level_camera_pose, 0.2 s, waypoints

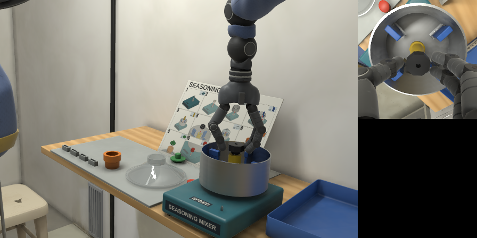R 173 333 1038, 2 100 -2, 100 -2 2, 50, tips 0 -37 177, 15 35 178, -15 36 178. Base. Camera 523, 1 25 97, 100 -5 0
R543583510502600498600498502050t500500500i500500500m500500500 B500500500

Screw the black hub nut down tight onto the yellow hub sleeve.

R543583510502600499600498502040t500505500i500495500m500495500
